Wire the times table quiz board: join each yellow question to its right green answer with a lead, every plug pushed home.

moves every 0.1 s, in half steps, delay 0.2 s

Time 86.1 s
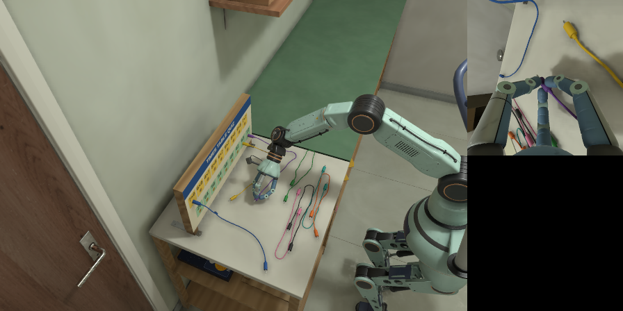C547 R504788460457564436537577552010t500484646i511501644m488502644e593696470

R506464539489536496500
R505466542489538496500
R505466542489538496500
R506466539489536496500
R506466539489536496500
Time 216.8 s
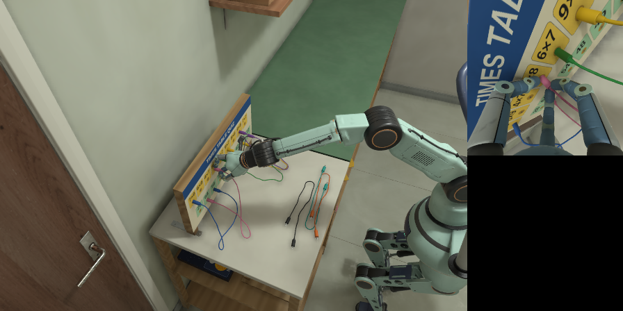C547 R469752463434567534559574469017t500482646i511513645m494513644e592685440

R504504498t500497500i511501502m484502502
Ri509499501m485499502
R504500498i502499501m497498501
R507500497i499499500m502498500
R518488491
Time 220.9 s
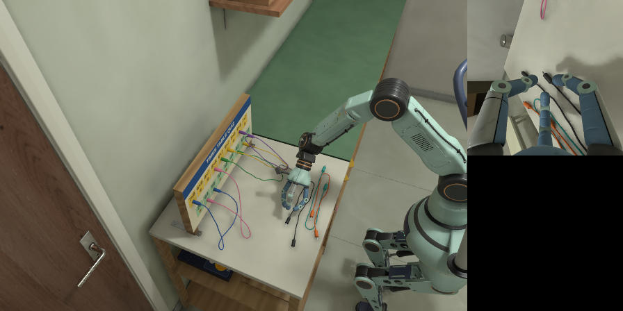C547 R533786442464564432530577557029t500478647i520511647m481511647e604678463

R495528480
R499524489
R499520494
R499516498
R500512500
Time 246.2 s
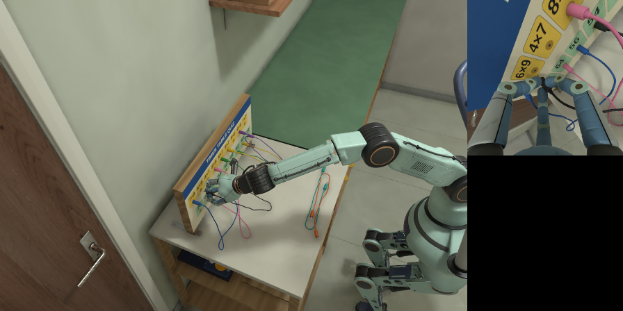C547 R462753437432567531561575472010t500485647i512502644m489501645e588691429

R491500504
R489498505
R489500505
R489500505
R487498506
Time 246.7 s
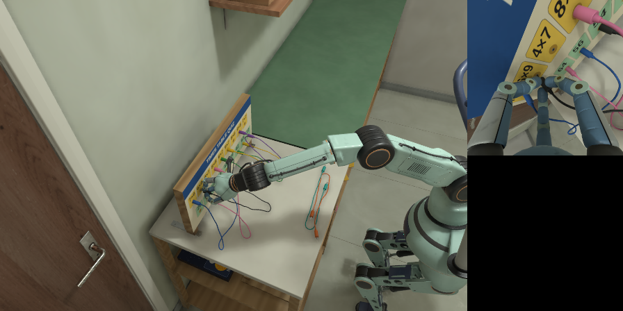C547 R459753438432567530561574473010t500485647i512502644m489502645e586694429

hold
hold
hold
Rt500496500i507504499m493504499
hold
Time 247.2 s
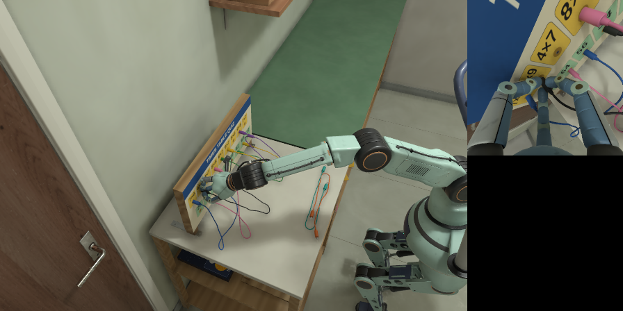C547 R457753439432567530561574472010t500485647i511502644m489502645e585697429

Ri507504499m493504499
Rt500495501i508505500m492505500
Rt500493501i504502500m496502500
Rt500492502i501500501m499500501
Rt500491502i498499501m502499501
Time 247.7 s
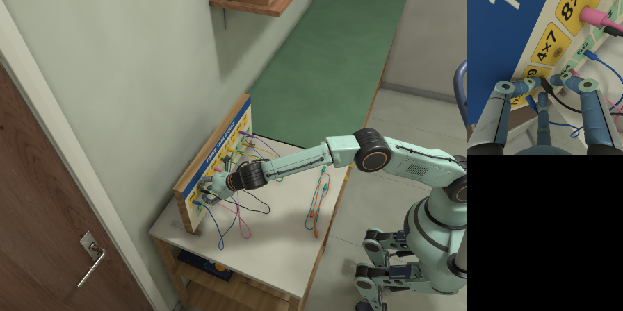C547 R457753439432567530561574473024t500483646i520508643m480507644e585697429

Rt500491503
Rt500491504
hold
Rt500491505
hold
R498500501t500492504
R506500495501500502500t500491503
R515500486t500492501
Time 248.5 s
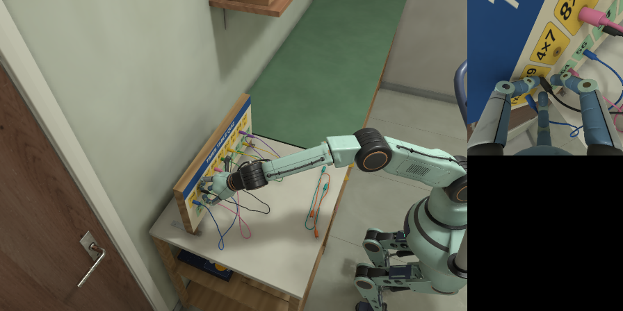C547 R458753439432567530561574473024t500482647i519507644m481507645e585697429

R514498489501500502500t500495499
R506500495t500503498i499500501
Rt500505498i499501502m501502501
Rt500505499i498502502m502502502
Ri491498501m509498501
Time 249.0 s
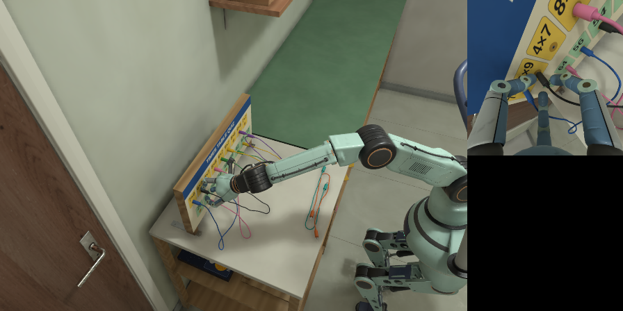C547 R460753437432566531560575473027t500476648i519507644m481507645e587693429

Rt500502500i488495498m512496498
Ri488494496m513494496
Ri486493493m513493494
Ri485492491m513493493
Ri485493491m514493492
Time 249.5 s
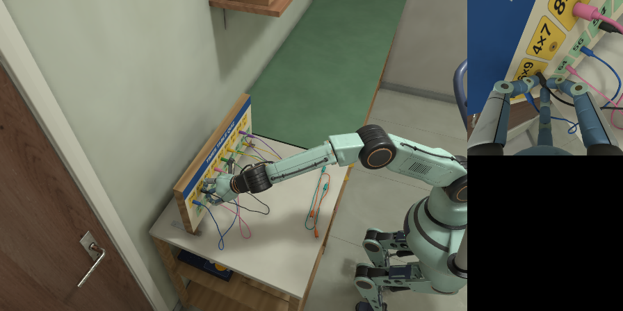C547 R460753437432566531560575473011t500480647i510505645m491504645e587693429

hold
Ri485495491m513495492
hold
hold
R491496504
R484496508
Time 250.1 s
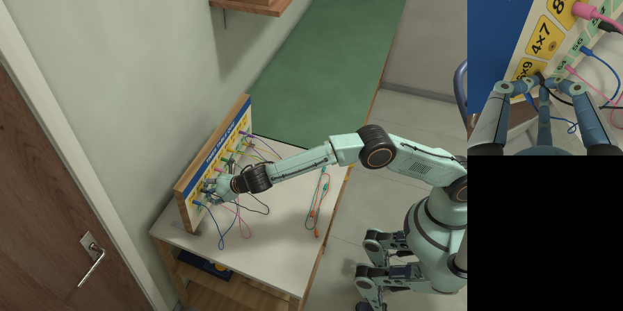C547 R460753437432566531561575473009t500481647i509503644m493502644e587693429

R478496510
R473498513i485492491
R468500517i485491491
R468500517i488491493
R474500515
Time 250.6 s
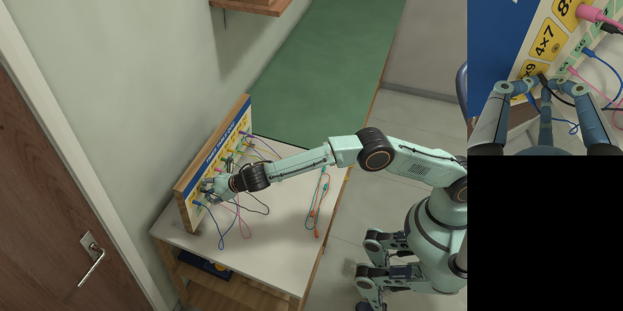C547 R459752438432567531561575473012t500481647i510508645m493506644e585696429

Rm509490494
R476504514
hold
hold
R492504506t500496500i504497500m491500502
